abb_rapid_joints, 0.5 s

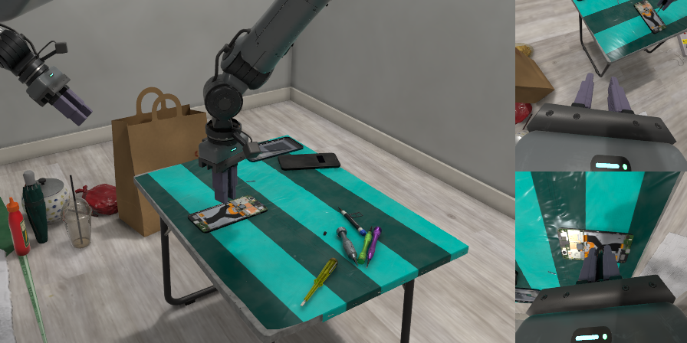R joints -32 83 -32 125 -32 -37 49, 136 -381 58, 0 0 -100, -83 56 0, 13. L joints 44 41 -87 113 -34 -16 -134, 319 -19 137, 3 -69 -72, -100 -4 0, 29. Torso joints 159. Base. Camera -843 -553 637, 88 10 -47, 11 -99 0
T_ROB_R: MoveAbsJ [-32.4,83.0,-32.1,125.5,-32.4,-37.3,48.5], vmax, fine, tool0;
T_ROB_R: g_MoveTo 13.5;
T_ROB_L: MoveAbsJ [44.2,41.5,-86.7,113.0,-33.6,-16.0,-134.4], vmax, fine, tool0;
T_ROB_L: g_MoveTo 29.0;
Set_torso [158.7];
Set_base [0.0,0.0,0.0];

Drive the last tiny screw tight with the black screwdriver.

T_ROB_R: MoveAbsJ [-30.0,82.6,-36.8,127.2,-30.5,-40.1,-10.8], vmax, fine, tool0;
T_ROB_R: g_MoveTo 0.5;
Set_base [-0.1,-0.1,0.0];
